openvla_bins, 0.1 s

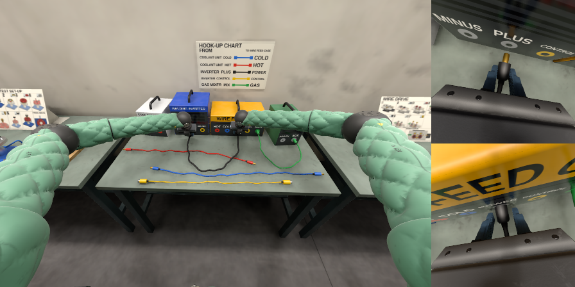R 155 -80 1035, 2 32 95, 100 2 -3, 40. L -177 -62 1016, 1 34 94, 100 1 -2, 25. Base. Head 3 40. Camera 1472, 0 -76 -66

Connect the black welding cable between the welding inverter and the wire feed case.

128 128 128 128 128 128 92 128 127 129 130 128 128 0 128 128 128 128 128
